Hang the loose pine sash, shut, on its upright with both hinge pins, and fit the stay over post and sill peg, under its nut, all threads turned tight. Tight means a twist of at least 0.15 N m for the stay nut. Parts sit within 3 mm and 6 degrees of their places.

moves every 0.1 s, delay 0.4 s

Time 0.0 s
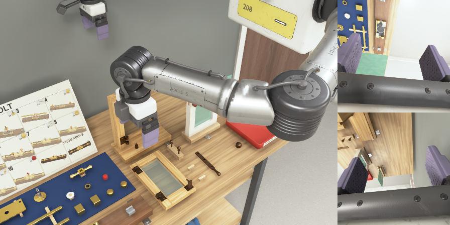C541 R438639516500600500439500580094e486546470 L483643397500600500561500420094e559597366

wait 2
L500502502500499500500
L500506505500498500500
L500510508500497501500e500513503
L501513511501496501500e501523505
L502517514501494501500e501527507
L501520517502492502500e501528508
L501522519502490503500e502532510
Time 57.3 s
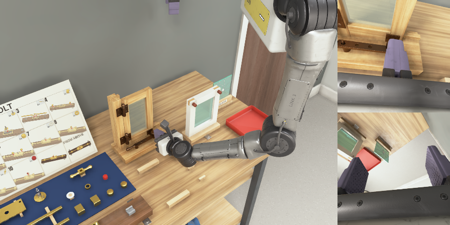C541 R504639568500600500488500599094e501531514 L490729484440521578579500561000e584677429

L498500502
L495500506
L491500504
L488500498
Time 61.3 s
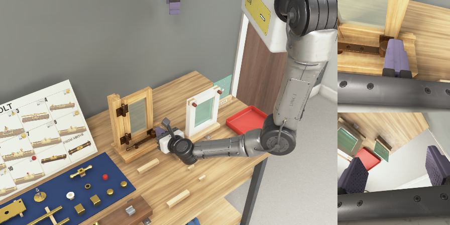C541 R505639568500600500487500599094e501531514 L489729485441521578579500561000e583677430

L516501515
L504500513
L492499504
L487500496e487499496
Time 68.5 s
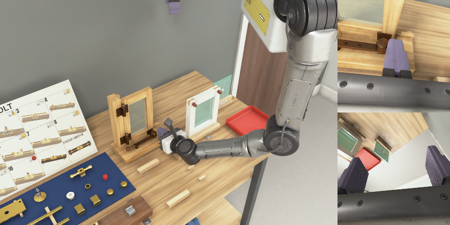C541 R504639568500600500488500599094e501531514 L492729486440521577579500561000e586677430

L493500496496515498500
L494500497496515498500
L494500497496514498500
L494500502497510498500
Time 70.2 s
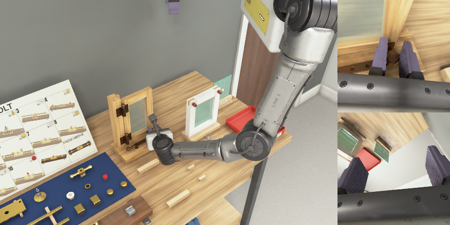C541 R504639568500600500488500599094e501531514 L486729489470531590595500531021e565674422

L500501502499519500500
L500500502499516501510
L500500501500511501507
hold
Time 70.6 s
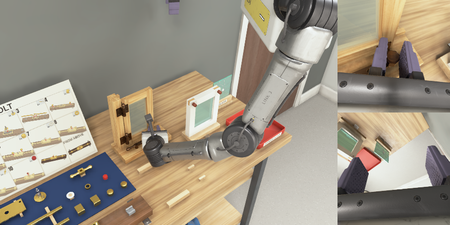C541 R504639568500600500488500599094e501531514 L487729489495530595600500506021e555671422

hold
hold
hold
hold
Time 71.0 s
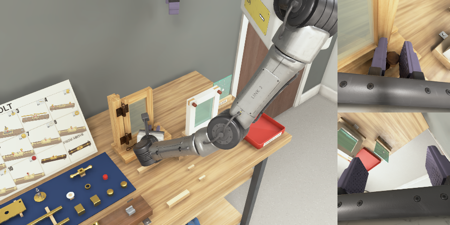C541 R504639568500600500488500599094e501531514 L487729490512530595599500488022e545667425

hold
hold
hold
hold
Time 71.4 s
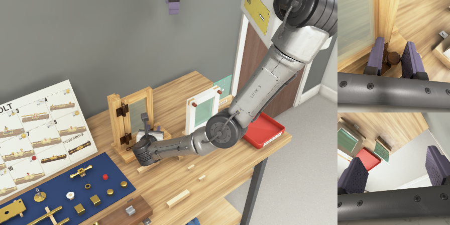C541 R504639568500600500488500599094e501531514 L487729490512531594599500487029e544667426

L499497491
L498494483499500500500
L503491479497500500500
L512488482495500500521
L525482481493500501500
L534476479493500501500
L537474479492500501500
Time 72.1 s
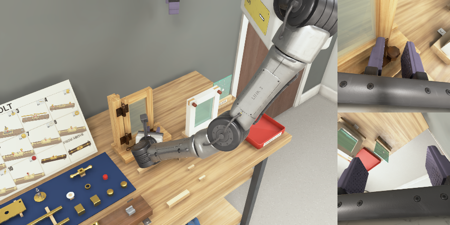C541 R504639568500600500488500599094e501531514 L486728485512532594599500487029e545667423

L535476481492500501500e532492455
L527482486495500501500e523492466
L518488490
L509494496
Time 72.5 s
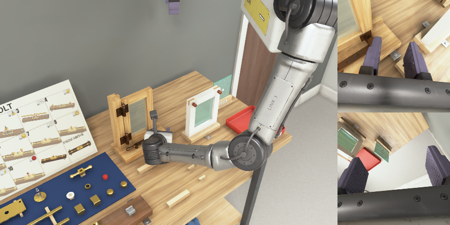C541 R504639568500600500487500599094e501531514 L497720477512541591599500487042e558669407

hold
hold
hold
hold
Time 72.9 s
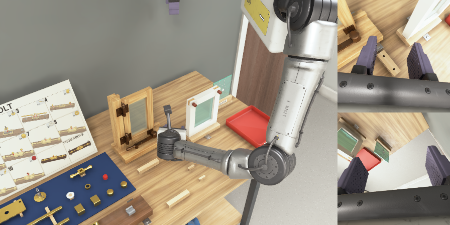C541 R504639568500600500488500599094e501531514 L507713472511547588599500487050e568666393

hold
hold
hold
hold
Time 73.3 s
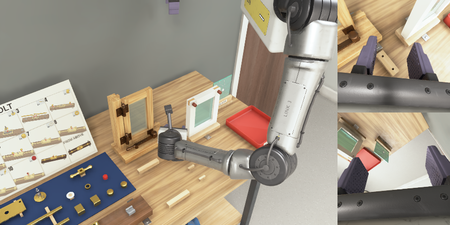C541 R504639568500600500488500599094e501531514 L507713472511546588599500487050e569666392

hold
hold
hold
hold
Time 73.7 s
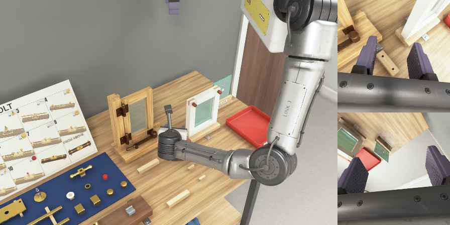C541 R504639568500600500488500599094e501531514 L507713472511546588599500487050e569666392

done
